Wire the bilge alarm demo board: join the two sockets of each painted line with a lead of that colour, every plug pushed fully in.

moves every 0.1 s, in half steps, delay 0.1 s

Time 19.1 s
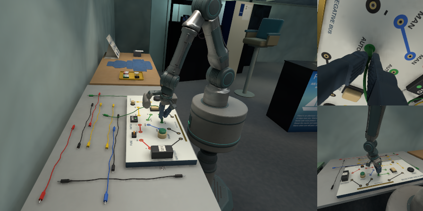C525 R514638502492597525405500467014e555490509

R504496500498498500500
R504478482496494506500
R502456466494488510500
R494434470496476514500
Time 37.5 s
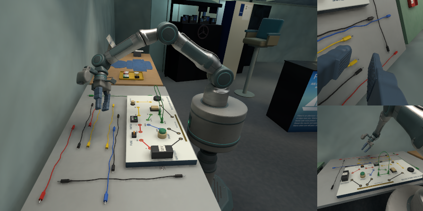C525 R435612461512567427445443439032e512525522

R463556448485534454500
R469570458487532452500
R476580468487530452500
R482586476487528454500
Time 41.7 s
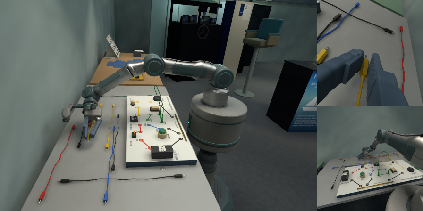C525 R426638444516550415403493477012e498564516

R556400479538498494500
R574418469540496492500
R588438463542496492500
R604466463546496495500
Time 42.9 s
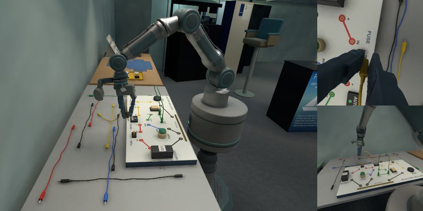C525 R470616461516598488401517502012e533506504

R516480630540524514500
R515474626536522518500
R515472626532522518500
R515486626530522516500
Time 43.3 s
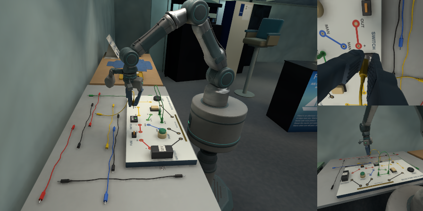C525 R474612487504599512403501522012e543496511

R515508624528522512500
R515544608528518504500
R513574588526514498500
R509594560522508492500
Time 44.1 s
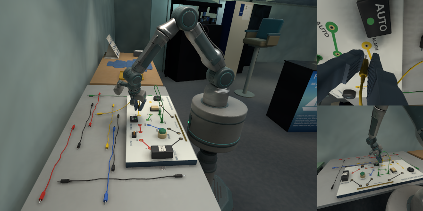C525 R478637517509591541407493537012e532504512

R502514502500500498500
hold
R502498502
hold
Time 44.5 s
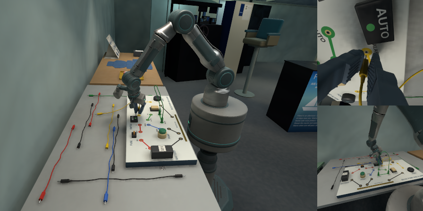C525 R478640518511591541407495536012e529507511

hold
hold
R502500500
R502502500
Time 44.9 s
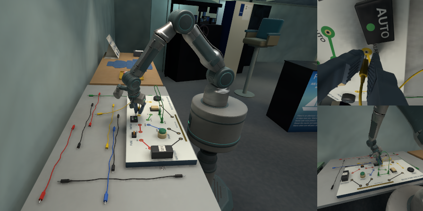C525 R478640518511591541407495536012e529507511

R502504502
R502504502
R502504502
R502504500
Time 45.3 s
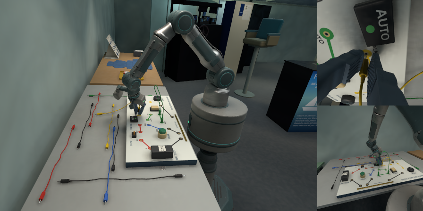C525 R478641518511591541407495536012e528508511

R502502500
R502502502
hold
hold
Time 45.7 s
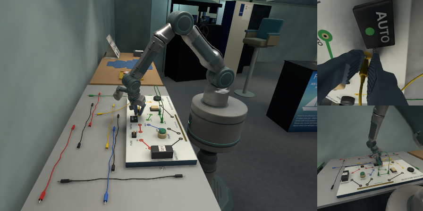C525 R478643518511591541407495536012e527509511

hold
R502504502
R502508502
hold
R502502502500500500510
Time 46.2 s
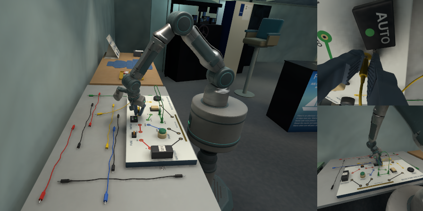C525 R478643518511591541407495536012e527509510

R502500502500500500506
hold
hold
R504494502498500502500
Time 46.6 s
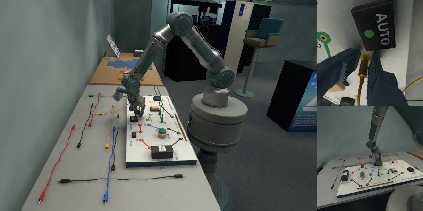C525 R478644518511590541407495536018e526510510

R504478508492500502500
R506462514484500502500
R506456514480500502500
R508462510480500500500
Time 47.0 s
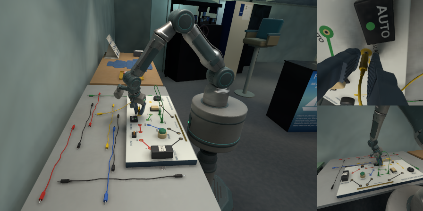C525 R478640519510593536407496537018e530506514

R508480504484498500500
R508494498490498500500
R508500498496500500500
hold
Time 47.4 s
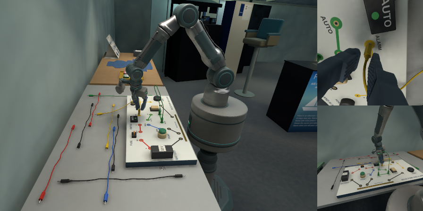C525 R480636520510596525407500536018e534501519

hold
R502498502500500500482
hold
hold
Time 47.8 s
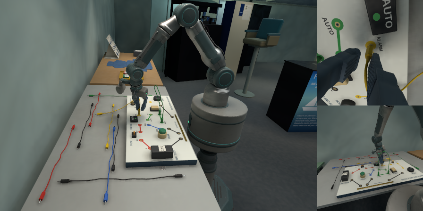C525 R480636520510596525407500537016e534501519

hold
R504498500
R504504500
R504512500
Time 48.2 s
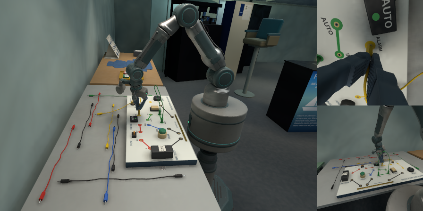C525 R480636520510596525407500537002e534501519

R504516500
R504518502
R506520502
R506520502
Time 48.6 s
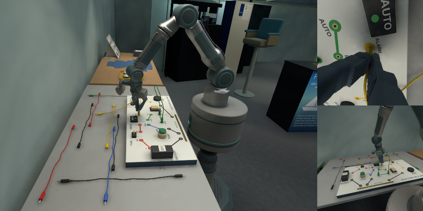C525 R480637519509596525407500536002e533502518

R506518502
R506520504
hold
hold
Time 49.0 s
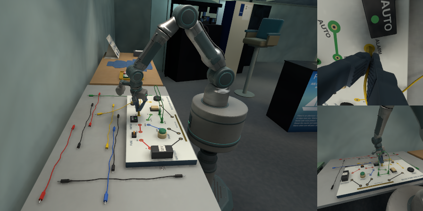C525 R480638519509597525407500536002e532502518

R506512502
R506504500500500498518
hold
hold
hold
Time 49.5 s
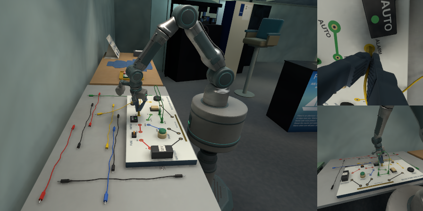C525 R480638519510596525407500536004e532502518

R504504502
hold
R502500500498500502500
R494480490498498506500
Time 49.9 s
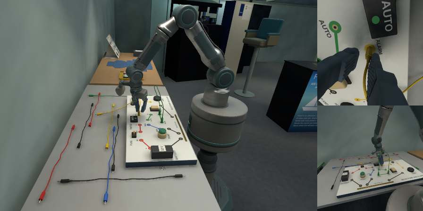C525 R480638519510596525407500536020e532502518

R484452480498496512500
R478420474494496516500
R472404478486500518535
R456418491470508510500
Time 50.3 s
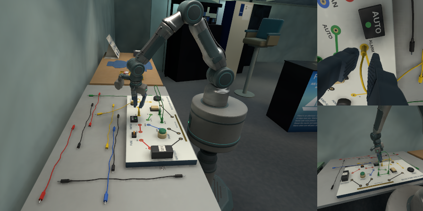C525 R476627515500598521406493534020e539497519

R438442505454514501500
R424472515446514499500
R420490515444512503500
R422498513444510509500
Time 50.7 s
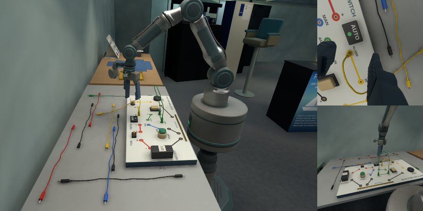C525 R462617515498599488410504544055e541494528

R422496513444510515500
R422496515446510521500
R422498515448510527500
R424506515452512531500
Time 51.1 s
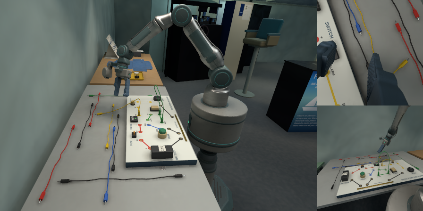C525 R444616518485586451413511547055e531501540

R422514517456514535475
R422528517460518540500
R424544519466524542500
R432562517474528540500
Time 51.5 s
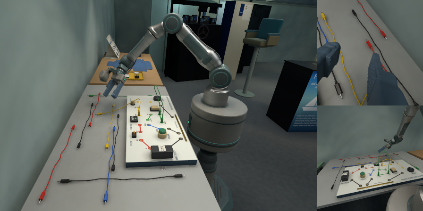C525 R427620522459560432416504554039e522512551

R442576517482532538500
R456586515492530532500
R470586512498526524500
R484570504500518512500
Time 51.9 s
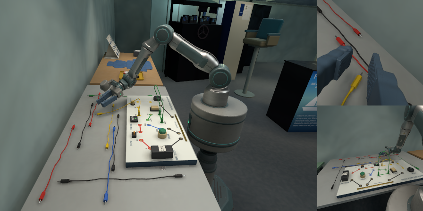C525 R415636526433540438430491570030e511528555

R496552500500508502500
R502526498
R502510498
hold
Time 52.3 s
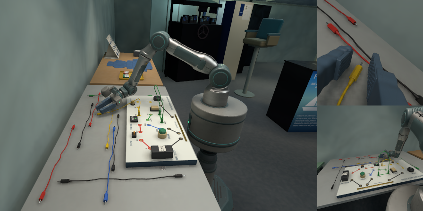C525 R413646527428538442434489574030e506538555

hold
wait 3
R504496498
hold
hold
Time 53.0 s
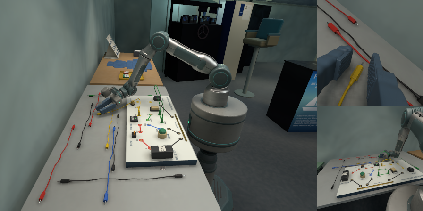C525 R413646526428538442434489574030e506538554

hold
R502506498500498500493
R504512498500496500500
R504514498500496500500
R502510500
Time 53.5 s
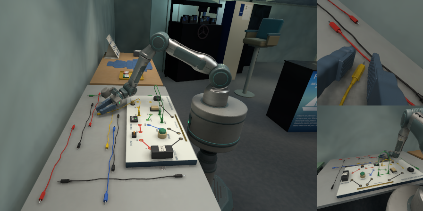C525 R414647526429538441433489573023e505539554

R502508500
R502506500
R502504500
R502504500
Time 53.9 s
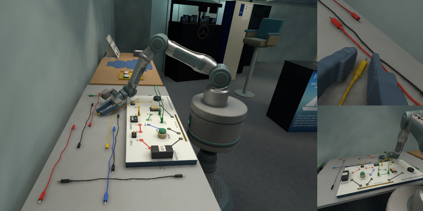C525 R414650526430538440432489573023e505541555

hold
R502502498500500500494
hold
R502504498500500500490
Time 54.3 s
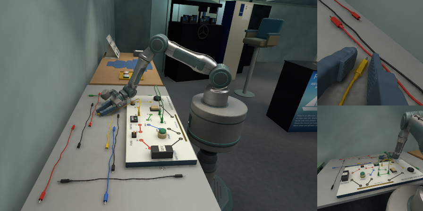C525 R414651526430538440432489573022e504542555

R502504498
R504504498
hold
hold
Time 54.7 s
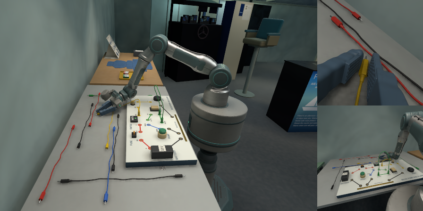C525 R414651525429537440432489573013e504543555

R504504498500500500495
hold
hold
hold
R506476500500498498500
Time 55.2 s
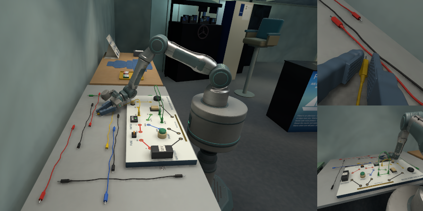C525 R414651525429537440432489573012e504543555

R512448502498494496500
R520414502498482488500
R532400502498472476500
R542400506506470466500
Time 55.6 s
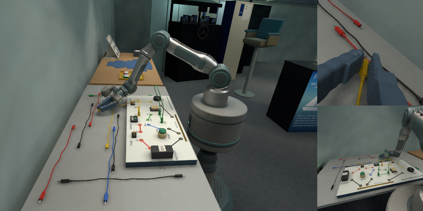C525 R416642526434539435428493569012e508535556

R552410511516472462500
R562426513526476460500
R568440519534482458500
R574456521538488458500
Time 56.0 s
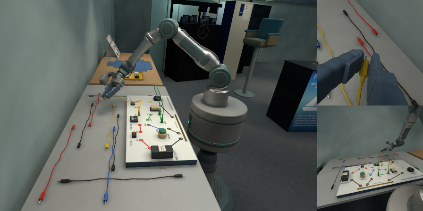C525 R426623527461559430416508554012e518518556

R576470523542494461500
R578484525546498465500
R578494527548500467500
R576502527550502469500
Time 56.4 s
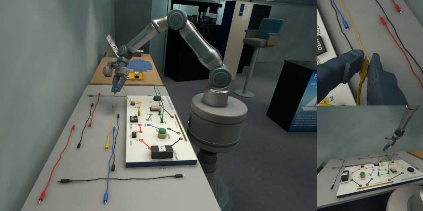C525 R442616532484585450417516553012e528505549

R576506527552502473500
R578512529554502477500
R578520529556502479500
R574534529556500481500
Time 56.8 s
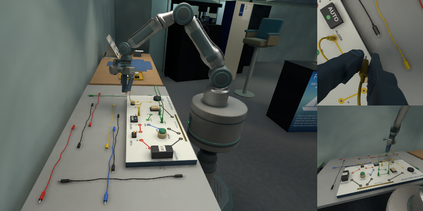C525 R458618538502599484421511560012e534499541

R568548527556496485500
R554564523548494487500
R540572516538494486500
R524568510524496488500
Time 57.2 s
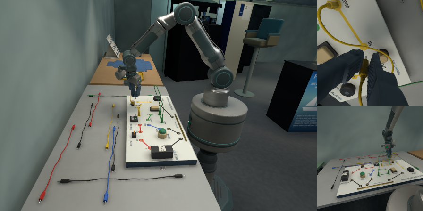C525 R471628544513597522420497560012e533500532

R510552502510498492500
R504528500502498496500
R504512502
R504502502498500500500
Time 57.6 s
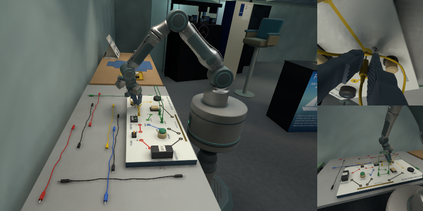C525 R474640545519592533418496558012e525508529

hold
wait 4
R502498502
hold
hold
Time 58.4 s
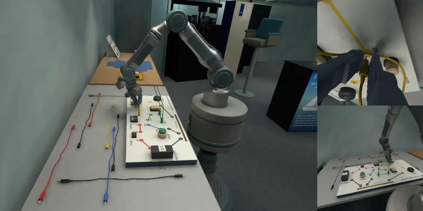C525 R474640545519593532418497558012e524508529

hold
R502500502
R502504502
R502506502
R502504500
R502504500
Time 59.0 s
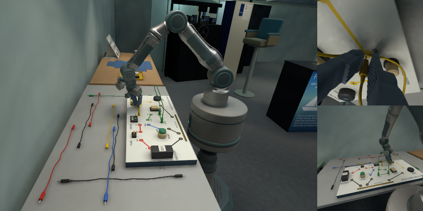C525 R474641545519593532418497558012e524509529

R502504500
hold
hold
hold
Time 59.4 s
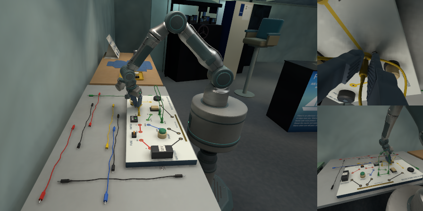C525 R474643545519593532418497558012e523509529

R502504502
R502508502
R502506502
R502502502500500500510
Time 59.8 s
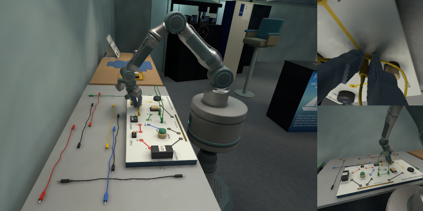C525 R474643545520593532418497558012e523510529

R502502502500500500506
hold
hold
R504494502
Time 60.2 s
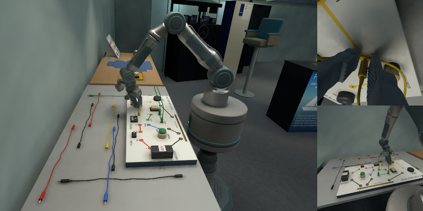C525 R474644545520592533418497558018e522510529

R506478508494500504500
R508462514488500504500
R510456514486500504500
R510464508488500504500
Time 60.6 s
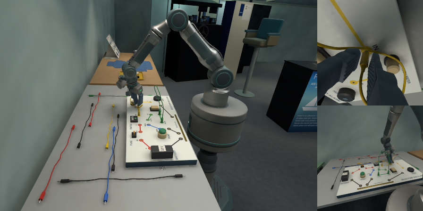C525 R475639547518594527418499558018e526506531

R510480502490500504500
R510496498
R506500496
R502500498498500500500
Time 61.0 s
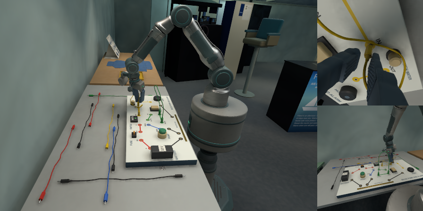C525 R477636547516596522418500558018e530502534

R502498500
R502498502500500500482
hold
hold
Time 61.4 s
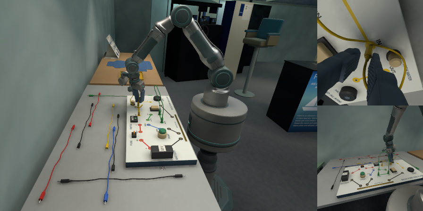C525 R476636547516596521418501558018e530502534

hold
hold
hold
R508498500
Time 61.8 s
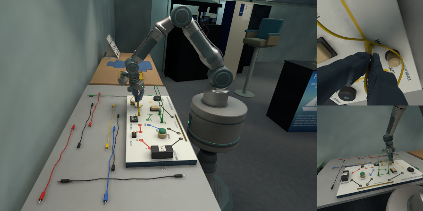C525 R476636547515596522418500558002e530502534

R506506500
R506512500
R508518498
R508518498
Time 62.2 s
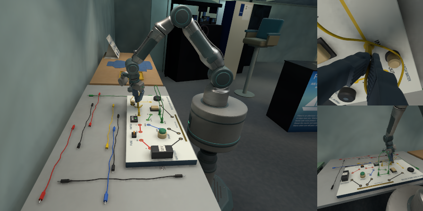C525 R476637547515596522418499558002e530502534

R508522500
R508524500
R508526500
R508528500
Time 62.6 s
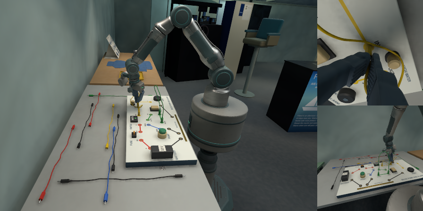C525 R476637547514597522418499558002e529503534

hold
hold
R508530500
R508532500
R508534500
hold
R508536500
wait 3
R508538500
R508540500
R508542500
hold
hold
R510540500
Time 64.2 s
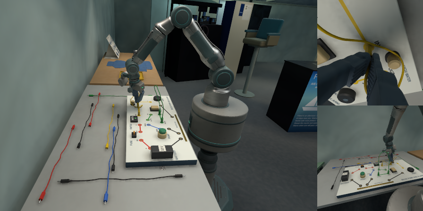C525 R476637547514597522418499558002e529503534

hold
R512540502
R514540502
hold
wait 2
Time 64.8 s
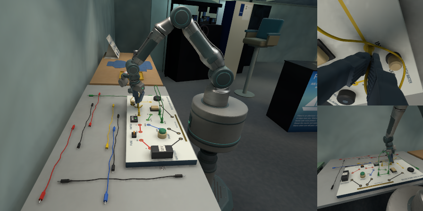C525 R476638547514597522418499558002e529504534

R510518500
R510508500498500496518
R510506500
hold
hold
